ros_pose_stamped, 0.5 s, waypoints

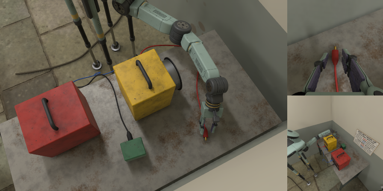R 974 -278 52, 36 -43 -83, -77 -63 0, 40. Base. Camera 882 -620 1082, -23 26 -94, 77 63 -1
pose: {position: {x: 0.9739, y: -0.2778, z: 0.0522}, orientation: {x: 0.864, y: -0.409, z: 0.265, w: 0.126}}
gripper: {position: 0.0398}
base: {forward: 0.0000, left: 0.0000, turn_left: 0.000}

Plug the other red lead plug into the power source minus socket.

pose: {position: {x: 0.9763, y: -0.2788, z: 0.0269}, orientation: {x: 0.864, y: -0.408, z: 0.267, w: 0.125}}
